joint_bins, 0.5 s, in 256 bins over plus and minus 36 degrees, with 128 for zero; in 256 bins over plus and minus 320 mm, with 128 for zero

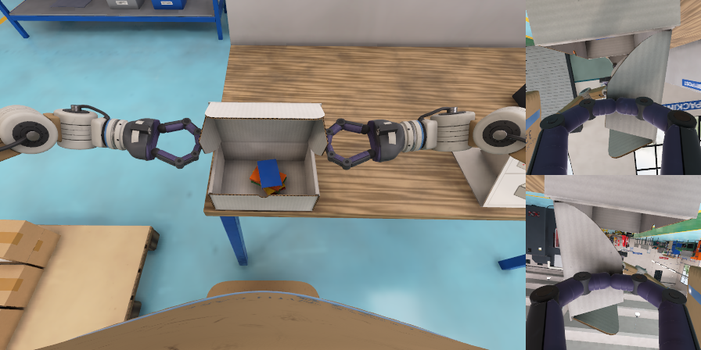R joints 57 54 -72 95 -30 40 -47, 403 -125 157, 3 97 -23, -100 1 -9, 0, tips 0 -10 130, 0 4 129. L joints 65 54 -85 93 -20 44 -43, 406 124 155, 1 -97 -23, 100 -1 9, 0, tips 0 9 129, 0 -4 129. Torso joints 481. Base. Head 0 57. Camera 92 0 536, 54 0 -84, 0 -100 0

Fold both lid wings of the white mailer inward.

124 127 129 132 132 124 127 0 128 133 125 128 121 123 124 125 129 130 132 125 127 1 128 126 126 128 131 126 128 128 128 128 128 128
